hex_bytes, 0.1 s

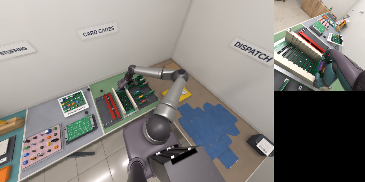R -126 720 478, -1 100 2, -87 0 -49, 30, tips 16 16 107, 16 79 107, 6 44 72, -10 41 62, -22 40 56. Base. Camera 824, 0 84 55, 100 0 0

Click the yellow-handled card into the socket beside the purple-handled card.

8D672E7ED800800800B0F8008008008008008008008008008007FD80C800800800800800800
